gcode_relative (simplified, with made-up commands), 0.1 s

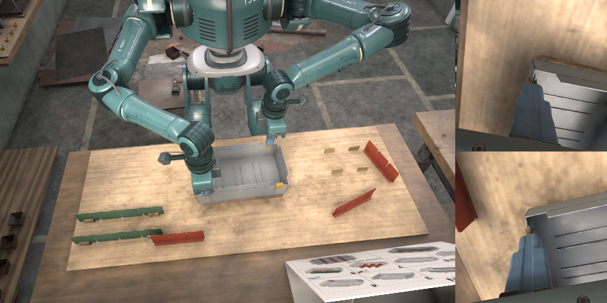R 550 -106 105, 3 1 -100, -100 -3 -3, 0. L 400 92 104, 2 -1 -100, 100 3 2, 0. Base. Camera 979 -67 833, -60 3 -80, 9 100 -2

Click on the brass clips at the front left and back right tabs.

T1 G91 G1 X0.0 Y0.0 Z6.0 A0.0 B0.0 C0.0 S0.2
T2 G91 G1 X0.0 Y-1.0 Z7.0 A0.0 B0.0 C0.0 S0.1
